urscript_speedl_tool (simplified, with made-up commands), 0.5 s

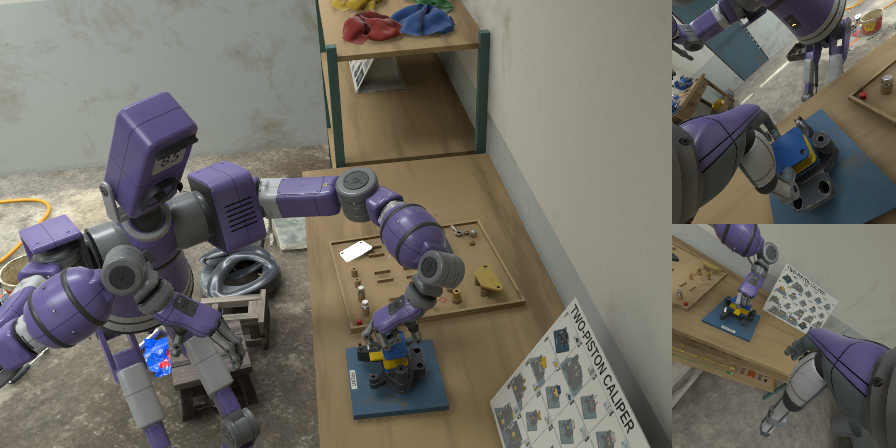R -298 925 1003, 1 100 0, 99 -1 -14, 96, tips 15 -12 123, 21 106 124, 4 106 125, -13 107 122. L 39 1099 1175, 4 100 -4, 100 -3 5, 30, tips 17 -16 109, 16 -78 110, 6 -45 63, -10 -43 56. Base. Camera 2014, -4 55 83, 100 7 0

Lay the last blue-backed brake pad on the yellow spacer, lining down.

right: speedl(in_tool([0.000, 0.000, 0.000, 0.00, 0.00, 0.00]), a=5)
right: rq_move(0)
right: set_thumb([0.000, 0.000, 0.000])
right: set_index([0.000, 0.000, 0.000])
right: set_middle([0.000, 0.000, 0.000])
right: set_ring([0.000, 0.000, 0.000])
left: speedl(in_tool([0.001, 0.000, 0.006, 0.00, 0.00, 0.00]), a=5)
left: rq_move(214)
left: set_thumb([-0.003, 0.000, -0.001])
left: set_index([0.000, 0.000, 0.000])
left: set_middle([0.000, 0.000, 0.000])
left: set_ring([0.000, 0.000, 0.000])
set_base([0.000, 0.000, 0.000])
